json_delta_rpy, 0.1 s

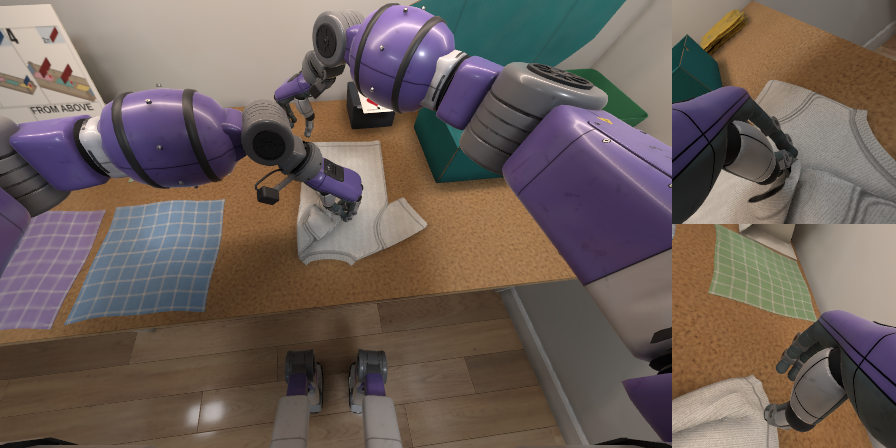R 628 93 73, 0 0 -100, 43 90 0, 36, tips 15 21 124, 21 72 126, 4 72 126, -13 73 122. L 411 -9 34, 0 0 -100, 0 100 0, 0, tips 17 -52 120, 23 -59 127, 3 -46 122, -12 -47 122. Base. Head 0 62. Camera 170 0 444, 47 0 -88, 0 -100 0

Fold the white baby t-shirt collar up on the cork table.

{"right": {"position": {"x": -2.0, "y": 2.0, "z": -1.0}}}
